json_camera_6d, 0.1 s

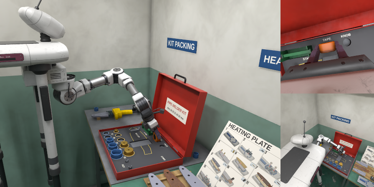R 98 241 1271, 39 82 43, 36 29 -89, 49. Base. Camera 676, 1 -95 -30
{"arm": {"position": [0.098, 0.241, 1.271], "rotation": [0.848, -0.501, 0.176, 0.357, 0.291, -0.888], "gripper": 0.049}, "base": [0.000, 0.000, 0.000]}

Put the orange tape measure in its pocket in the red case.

{"arm": {"position": [0.098, 0.249, 1.274], "rotation": [0.847, -0.502, 0.176, 0.356, 0.291, -0.888], "gripper": 0.040}, "base": [0.000, 0.000, 0.000]}
